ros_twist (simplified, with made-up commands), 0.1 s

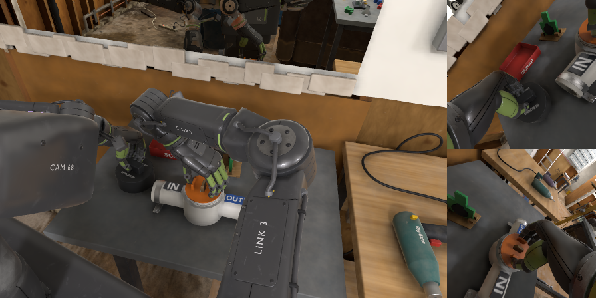R 436 47 101, -1 -1 -100, 24 -97 0, 50, tips 15 14 124, 21 79 125, 4 79 125, -12 73 122, -27 75 109. L 435 264 63, 1 0 -100, -99 10 -1, 17, tips 14 -30 124, 20 -63 125, 4 -62 125, -13 -61 121, -27 -59 109. Base. Camera 1 -198 636, 69 32 -65, 45 -89 5

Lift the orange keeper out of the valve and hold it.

right_twist: {linear: {x: -0.002, y: 0.002, z: 0.039}, angular: {x: 0.00, y: 0.00, z: 0.00}}
right_gripper: {position: 0.035}
right_thumb: {thumb_x: 0.000, thumb_y: 0.000, thumb_z: 0.000}
right_index: {index_x: 0.000, index_y: -0.018, index_z: -0.003}
right_middle: {middle_x: 0.000, middle_y: -0.012, middle_z: -0.002}
right_ring: {ring_x: 0.000, ring_y: 0.000, ring_z: 0.000}
right_little: {little_x: 0.000, little_y: 0.000, little_z: 0.000}
left_twist: {linear: {x: 0.000, y: 0.000, z: 0.000}, angular: {x: 0.00, y: 0.00, z: 0.00}}
left_gripper: {position: 0.003}
left_thumb: {thumb_x: 0.001, thumb_y: 0.031, thumb_z: 0.006}
left_index: {index_x: 0.001, index_y: -0.019, index_z: 0.007}
left_middle: {middle_x: 0.000, middle_y: 0.000, middle_z: 0.000}
left_ring: {ring_x: 0.000, ring_y: 0.000, ring_z: 0.000}
left_little: {little_x: 0.000, little_y: 0.000, little_z: 0.000}
cmd_vel: {linear: {x: 0.000, y: 0.000}, angular: {z: 0.00}}
